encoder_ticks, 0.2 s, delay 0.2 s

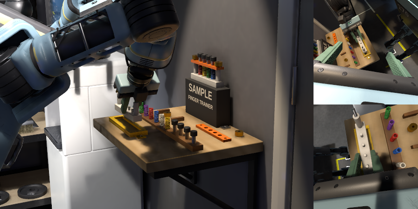R joints -29 143 55 125 -59 30 -27, 401 -41 63, -3 59 -81, 100 4 -1, 25. L joints 102 52 -36 117 -52 86 -57, 382 147 259, -16 -77 -61, -80 47 -38, 110. Torso joints 376. Camera -46 -1386 443, 35 90 -25, 93 -37 -2
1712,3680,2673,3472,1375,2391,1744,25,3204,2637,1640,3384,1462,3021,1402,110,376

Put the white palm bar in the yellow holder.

1712,3683,2665,3487,1307,2378,1794,0,3201,2638,1640,3385,1461,3020,1401,110,378
